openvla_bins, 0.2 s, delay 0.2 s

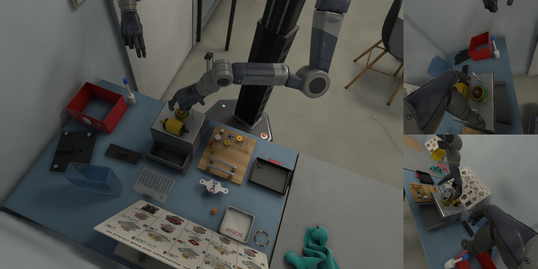R -237 -327 1031, 3 69 73, 23 70 -67, 43, tips 16 18 125, 24 76 126, 7 75 126, -10 40 66, -21 39 59. L -55 -115 1022, -2 38 92, 99 -11 7, 96, tips 15 12 123, 23 -106 124, 6 -106 125, -10 -40 66, -21 -39 59. Base. Camera 1068, 4 -48 -88

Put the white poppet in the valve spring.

128 128 128 128 128 128 112 128 128 128 128 128 128 128 128 128 128 128 128 128 128 128 160 122 117 122 134 144 172 128 123 128 129 133 128 128 133 128 128 128 128 128 128 128 128 128 128
